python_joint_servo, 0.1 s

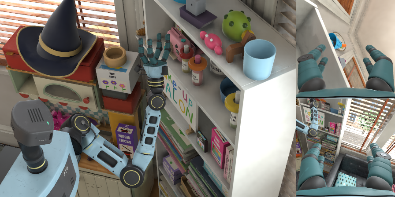R joints -10 39 63 121 128 -90 39, 324 -338 1405, 56 82 -11, 81 -52 26, 112, tips 19 -66 131, 19 66 131, -19 66 131, -19 -66 131. L joints 50 -11 33 124 -10 13 131, 308 489 1667, -13 47 87, -30 -85 42, 95, tips 19 55 131, 19 -56 131, -19 -56 131, -19 56 131. Torso joints 887. Camera 735 -711 2695, -25 65 -72, 95 30 -6
right.servo_j([-0.178, 0.685, 1.107, 2.117, 2.225, -1.577, 0.686])
right.gripper.move(0.112)
right.move_thumb(0.019, -0.066, 0.131)
right.move_index(0.019, 0.066, 0.131)
right.move_middle(-0.019, 0.066, 0.131)
right.move_ring(-0.019, -0.066, 0.131)
left.servo_j([0.873, -0.187, 0.567, 2.163, -0.172, 0.229, 2.278])
left.gripper.move(0.095)
left.move_thumb(0.019, 0.055, 0.131)
left.move_index(0.019, -0.056, 0.131)
left.move_middle(-0.019, -0.056, 0.131)
left.move_ring(-0.019, 0.056, 0.131)
torso.move(0.887)

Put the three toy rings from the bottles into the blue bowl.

left.servo_j([0.808, -0.246, 0.434, 2.216, -0.332, -0.023, 2.101])
left.gripper.move(0.096)
left.move_thumb(0.019, 0.056, 0.131)
